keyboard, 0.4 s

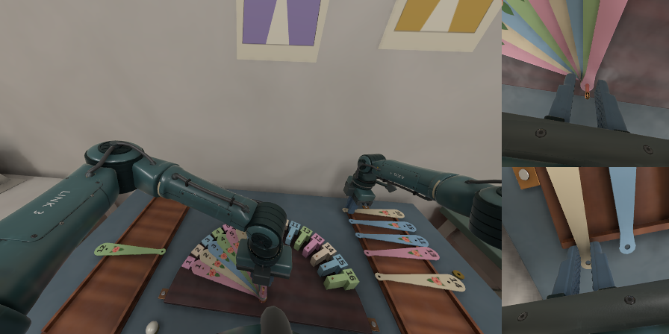R 387 500 450, 0 100 0, -10 0 -100, 14. L 27 455 187, -1 100 0, 99 1 -17, 25. Base. Camera 534, 0 56 83, 100 0 0

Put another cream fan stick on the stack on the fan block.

R> a38 r60 s28 i1 q8 l1 x14 L> a64 r24 w20 q19
